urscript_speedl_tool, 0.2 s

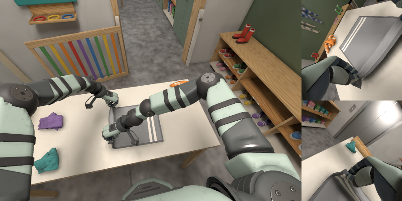R -187 625 227, -20 98 -3, -97 -20 -15, 0, tips 13 37 102, 14 49 105, 3 47 105, -10 42 102. L -213 627 419, -19 98 6, -97 -18 -16, 0, tips 13 -32 105, 17 -44 106, 5 -41 106, -10 -38 102. Base. Head -12 54. Camera 695, 0 81 59, 100 0 0

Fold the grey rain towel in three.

speedl(in_tool([0.004, -0.053, -0.047, -0.23, 0.00, 0.00]), a=5) # right
rq_move(255) # right
set_thumb([0.000, 0.000, 0.000]) # right
set_index([-0.001, -0.007, -0.003]) # right
set_middle([0.000, 0.000, 0.000]) # right
set_ring([0.000, 0.000, 0.000]) # right
speedl(in_tool([-0.004, -0.052, -0.043, -0.24, -0.12, 0.01]), a=5) # left
rq_move(254) # left
set_thumb([0.000, 0.000, 0.000]) # left
set_index([0.000, 0.000, 0.000]) # left
set_middle([0.000, 0.000, 0.000]) # left
set_ring([0.000, 0.000, 0.000]) # left
set_base([0.000, 0.000, 0.00])
set_head([0.00, 0.00])
